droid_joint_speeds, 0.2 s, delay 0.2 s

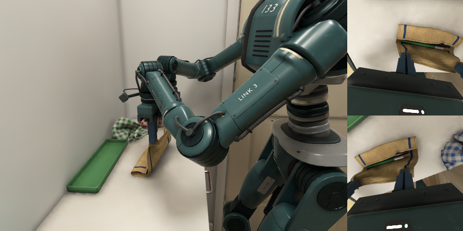R joints 51 33 -64 110 60 -103 77, 399 -121 907, 0 -1 -100, -19 -98 1, 2. L joints 44 10 -53 96 43 -113 50, 423 34 904, 0 1 -100, -18 -98 -1, 2. Torso joints 448. Base. Camera 278 697 1208, 11 -94 -32, -99 -12 0

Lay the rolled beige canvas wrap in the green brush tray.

[0.13, 0.00, -0.04, -0.05, 0.10, 0.00, -0.01, 1.00, 0.16, 0.04, -0.09, -0.04, 0.18, 0.03, 0.07, 0.98, -0.005, 0.000, 0.000, 0.00]
